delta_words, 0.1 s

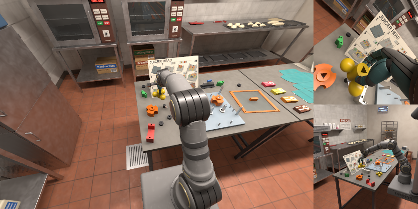R 22 520 608, 0 100 0, 1 0 100, 33, tips 13 15 104, 18 61 105, 4 61 105. Base. Head -12 47. Camera 713, 0 73 68, 100 0 0

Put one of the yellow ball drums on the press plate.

R right 46 down 3 near 3 cw 2 close 15t501514497i499491498m500495498
